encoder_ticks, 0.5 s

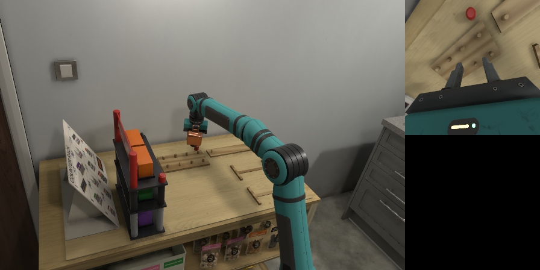R joints -16 21 78 -1 79 -146, 844 222 115, 4 0 -100, -30 -95 -1, 45. Camera -411 613 985, 80 -28 -53, -26 -96 10
1865,2285,2932,2039,2949,381,45

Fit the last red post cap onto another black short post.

1915,2378,2847,2047,2961,385,45
